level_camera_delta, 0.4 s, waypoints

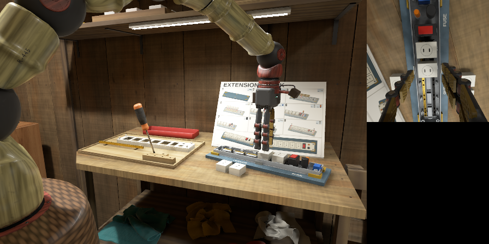R 269 244 790, 0 100 0, -63 0 -78, 60. Base. Camera 1130, 0 21 98, 100 2 0

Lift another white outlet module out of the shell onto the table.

R501515500501501499500 B500500500
